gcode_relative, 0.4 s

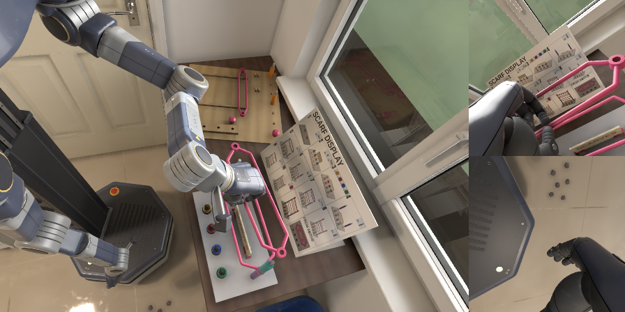R 66 -225 463, -81 12 -58, 50 -38 -78, 96, tips 15 -12 123, 21 106 124, 4 106 125, -13 107 122, -28 104 102. L 536 -108 1053, 7 0 -100, -91 -41 -6, 0, tips 18 -36 106, 19 -53 108, 6 -45 63, -10 -43 56, -22 -42 51. Base. Camera 459 -356 1656, 6 52 -85, 99 8 12

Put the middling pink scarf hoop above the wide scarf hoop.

T1 G91 G1 X0.0 Y-0.1 Z-0.1
T2 G91 G1 X1.2 Y-4.8 Z-18.4 A0.0 B-0.2 C0.5 S0.4
